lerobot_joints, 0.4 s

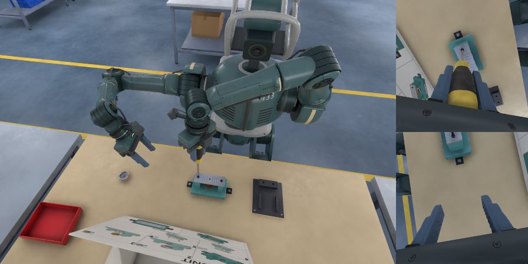R joints 132 93 -117 119 -58 90 120, 325 -322 148, 0 51 -86, 100 1 0, 60. L joints 143 -15 -115 80 -28 73 126, 330 -142 209, 0 0 -100, -81 58 0, 29. Torso joints 332. Base. Camera 758 -59 790, -66 -13 -74, -18 98 -1
{"right_j1.pos": 132.4, "right_j2.pos": 93.2, "right_j3.pos": -117.1, "right_j4.pos": 118.7, "right_j5.pos": -57.6, "right_j6.pos": 89.6, "right_j7.pos": 119.7, "right_grip.pos": 55, "left_j1.pos": 143.5, "left_j2.pos": -14.9, "left_j3.pos": -114.7, "left_j4.pos": 80.1, "left_j5.pos": -28.3, "left_j6.pos": 73.0, "left_j7.pos": 126.5, "left_grip.pos": 26, "t1.pos": 332.4, "forward.pos": 0.0, "left.pos": 0.0, "turn_left.pos": 0.0}

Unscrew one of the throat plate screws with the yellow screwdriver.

{"right_j1.pos": 132.4, "right_j2.pos": 93.2, "right_j3.pos": -117.1, "right_j4.pos": 118.7, "right_j5.pos": -57.6, "right_j6.pos": 89.6, "right_j7.pos": 119.7, "right_grip.pos": 55, "left_j1.pos": 134.2, "left_j2.pos": -11.9, "left_j3.pos": -104.9, "left_j4.pos": 79.0, "left_j5.pos": -41.5, "left_j6.pos": 79.6, "left_j7.pos": 81.7, "left_grip.pos": 0, "t1.pos": 332.6, "forward.pos": 0.0, "left.pos": 0.1, "turn_left.pos": 0.0}
